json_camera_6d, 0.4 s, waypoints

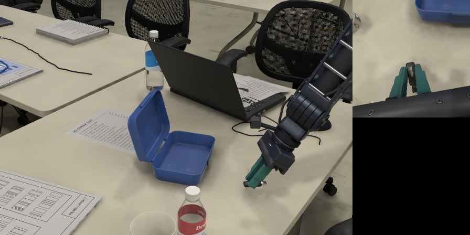R 192 157 1118, -52 77 36, -9 -47 88, 17. Camera 708, 1 -88 -47
{"arm": {"position": [0.192, 0.157, 1.118], "rotation": [-0.850, -0.426, -0.311, -0.087, -0.469, 0.879], "gripper": 0.017}}

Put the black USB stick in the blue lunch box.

{"arm": {"position": [0.117, 0.083, 1.146], "rotation": [-0.853, -0.491, -0.175, 0.089, -0.467, 0.880], "gripper": 0.000}}
